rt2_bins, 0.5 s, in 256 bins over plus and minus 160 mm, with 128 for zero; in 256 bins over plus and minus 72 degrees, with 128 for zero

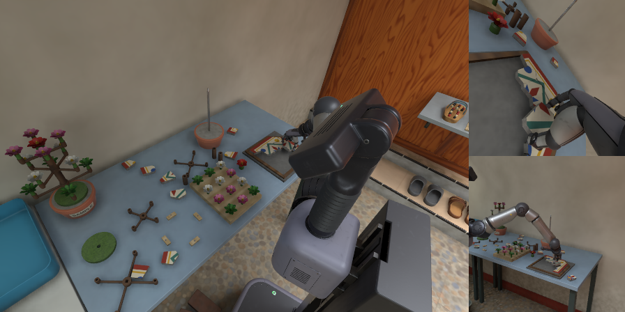R 291 -607 54, 0 0 -100, 99 -16 0, 34, tips 12 7 105, 13 70 105, 6 37 53, -8 36 47. Base. Camera 96 365 867, 33 -64 -69, -86 -50 5

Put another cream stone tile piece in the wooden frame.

0 127 131 124 128 121 127 197 128 128 128 128 128 128 128 128 128 128 128 128 128 128 128
